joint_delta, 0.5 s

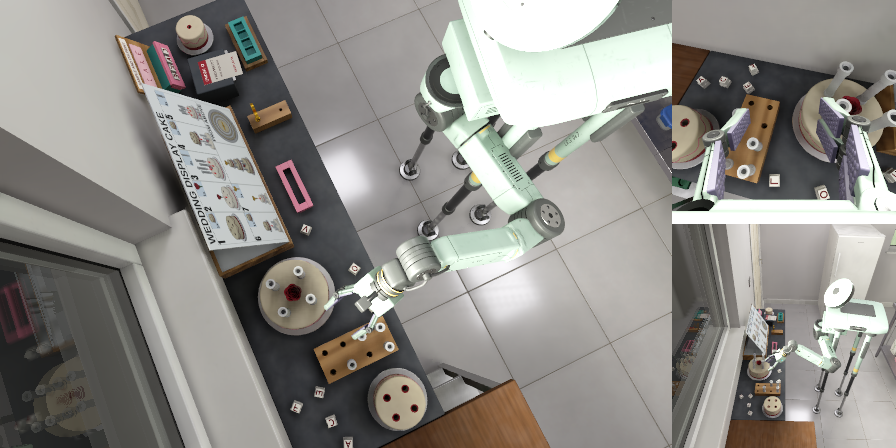R joints -114 85 63 115 101 75 -24, 588 439 216, 65 29 -70, 41 -91 0, 76. Torso joints 618. Base. Camera 610 450 1287, -5 -21 -98, -97 25 0

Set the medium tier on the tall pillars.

R448388445394486545737544 B500500500
